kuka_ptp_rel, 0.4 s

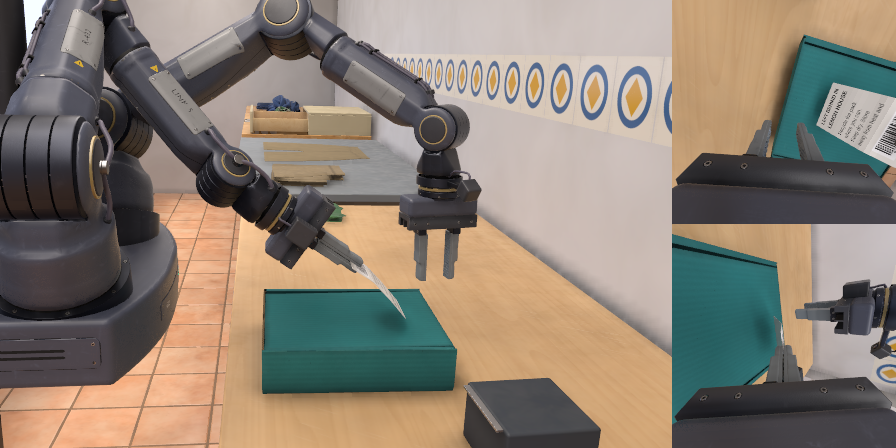R joints -91 78 -55 130 18 -21 -40, 438 -17 162, 83 -4 -56, 56 -3 83, 0. L joints -14 62 10 67 -31 61 -46, 576 16 135, 2 -2 -100, -99 -12 -1, 36. Torso joints 580. Base. Camera 274 -937 458, 14 96 -25, 99 -14 3

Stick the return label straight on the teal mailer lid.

R: PTP_REL {A1 3.15, A2 -4.31, A3 4.36, A4 -0.17, A5 12.75, A6 -2.23, A7 -15.60}
L: PTP_REL {A1 0.07, A2 0.11, A3 0.20, A4 -0.35, A5 0.08, A6 0.67, A7 -0.86}
